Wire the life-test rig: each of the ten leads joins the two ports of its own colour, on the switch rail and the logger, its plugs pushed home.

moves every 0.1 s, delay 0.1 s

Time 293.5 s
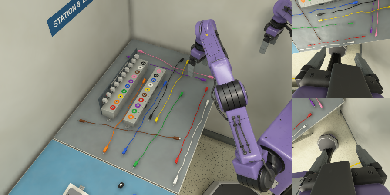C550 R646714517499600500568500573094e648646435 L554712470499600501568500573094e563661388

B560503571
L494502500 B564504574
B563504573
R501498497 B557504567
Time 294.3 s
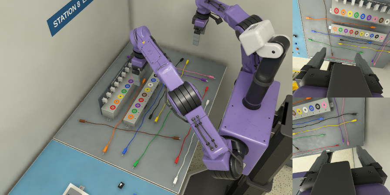C550 R567715533501600500542500591094e599646455 L494713460500600500542500591094e532660384

R508498499 L507497500
hold
hold
hold
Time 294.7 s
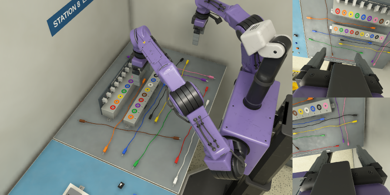C550 R569715533500600500542500591094e597646456 L495712459499600500541500591094e531661384

R497501500
hold
hold
hold
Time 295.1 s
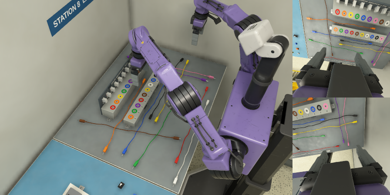C550 R568715533500600500542500591094e597646456 L494713460500600500541500591094e531661384

hold
hold
L499501500
R500505500e500505500 L500505500e500505500
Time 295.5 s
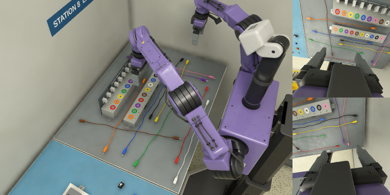C550 R568715533500600500542500591094e597646456 L494713460500600500542500591094e531661384

R501512500e500513500 L501512500e500513500
R501520500e500520500 L501519500e500520500
R500521500e500522500 L500521500e500521500
R499515500e500516500 L499515500e500515500
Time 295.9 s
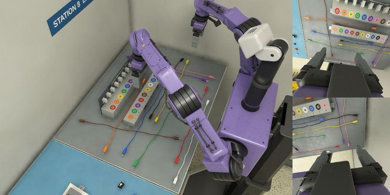C550 R568720533500600500542500591094e597649456 L495717460500600500542500591094e531664384

hold
hold
hold
hold
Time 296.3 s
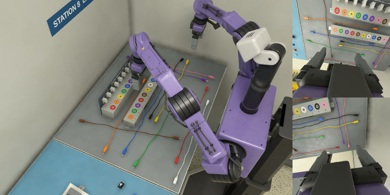C550 R568722533500600500542500591094e597653456 L494720460500600500541500591094e531668384

hold
R500500500500500500460 L500501496500502500460
R500500500500500500460 L500502490500505500460
R501500499500500500460 L501503480500510500460
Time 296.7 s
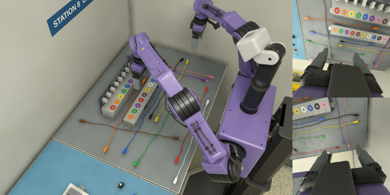C550 R568723533500600500542500591076e597653456 L494720459500600500542500591067e531668384

R500500499500500500460 L500505471500514500467
R500500499500500500464 L501507463500519500500
L501509458500522500500
L501511455500524500500
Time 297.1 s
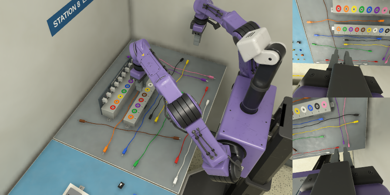C550 R568723533500600500542500591016e597653456 L495722449500600500558500582021e530664375

L501512454500524500500e489499450
L501512453500524500500e488503450
L501512453499524500500e489507451
R500499500 L500512454499524500500
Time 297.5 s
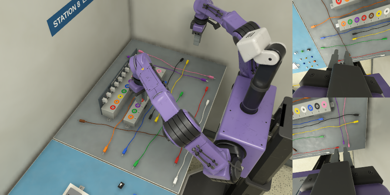C550 R568723533500600500542500591016e597653456 L495726434499600501579500562021e527663358

L500513455499524500500
L500512458499522499500
L501511463499519499500
L501508472499514500500
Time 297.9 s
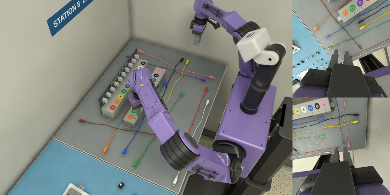C550 R568722533500600500542500591016e597654456 L495731418500600500593500538021e524666341

L500506481500510500500
L500503490
hold
hold
